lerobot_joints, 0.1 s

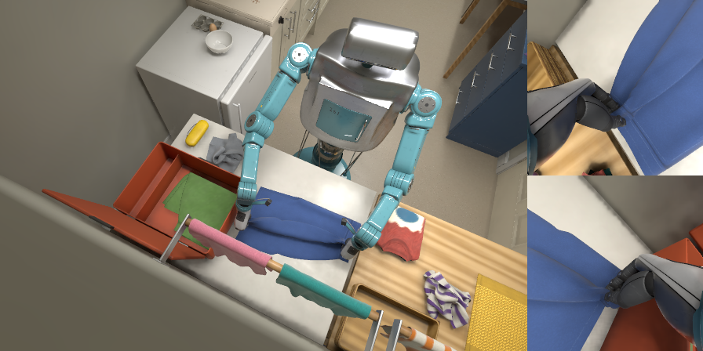R joints 63 14 -46 48 35 -69 22, 642 -196 56, -24 0 -97, 97 0 -24, 0, tips 16 38 125, 22 52 126, 5 53 125. L joints 48 12 -21 67 22 -98 14, 540 223 52, -50 0 -86, -86 0 50, 2, tips 15 -37 125, 21 -54 126, 4 -54 125. Torso joints 332. Base. Camera 918 -1 1278, -38 -17 -91, -43 90 2
{"right_j1.pos": 63.3, "right_j2.pos": 13.7, "right_j3.pos": -45.8, "right_j4.pos": 47.9, "right_j5.pos": 35.1, "right_j6.pos": -69.3, "right_j7.pos": 22.4, "right_grip.pos": 0, "right_thumb_x.pos": 15.6, "right_thumb_y.pos": 38.3, "right_thumb_z.pos": 124.5, "right_index_x.pos": 22.2, "right_index_y.pos": 51.8, "right_index_z.pos": 126.1, "right_middle_x.pos": 5.3, "right_middle_y.pos": 52.7, "right_middle_z.pos": 124.9, "left_j1.pos": 48.3, "left_j2.pos": 12.5, "left_j3.pos": -21.0, "left_j4.pos": 67.3, "left_j5.pos": 22.1, "left_j6.pos": -97.7, "left_j7.pos": 14.3, "left_grip.pos": 2, "left_thumb_x.pos": 15.3, "left_thumb_y.pos": -37.3, "left_thumb_z.pos": 125.4, "left_index_x.pos": 21.2, "left_index_y.pos": -53.9, "left_index_z.pos": 125.8, "left_middle_x.pos": 3.7, "left_middle_y.pos": -53.9, "left_middle_z.pos": 125.1, "t1.pos": 332.4, "forward.pos": 0.0, "left.pos": 0.0, "turn_left.pos": 0.0}

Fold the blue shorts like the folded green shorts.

{"right_j1.pos": 63.4, "right_j2.pos": 13.5, "right_j3.pos": -45.8, "right_j4.pos": 47.4, "right_j5.pos": 34.8, "right_j6.pos": -68.7, "right_j7.pos": 22.4, "right_grip.pos": 0, "right_thumb_x.pos": 18.1, "right_thumb_y.pos": 63.3, "right_thumb_z.pos": 113.0, "right_index_x.pos": 19.4, "right_index_y.pos": 35.1, "right_index_z.pos": 118.0, "right_middle_x.pos": 4.7, "right_middle_y.pos": 47.9, "right_middle_z.pos": 121.6, "left_j1.pos": 47.8, "left_j2.pos": 12.7, "left_j3.pos": -21.0, "left_j4.pos": 68.2, "left_j5.pos": 21.8, "left_j6.pos": -96.9, "left_j7.pos": 14.4, "left_grip.pos": 0, "left_thumb_x.pos": 18.3, "left_thumb_y.pos": -65.8, "left_thumb_z.pos": 112.4, "left_index_x.pos": 19.8, "left_index_y.pos": -37.8, "left_index_z.pos": 118.0, "left_middle_x.pos": 4.7, "left_middle_y.pos": -47.5, "left_middle_z.pos": 121.1, "t1.pos": 332.4, "forward.pos": 0.1, "left.pos": 0.0, "turn_left.pos": 0.0}
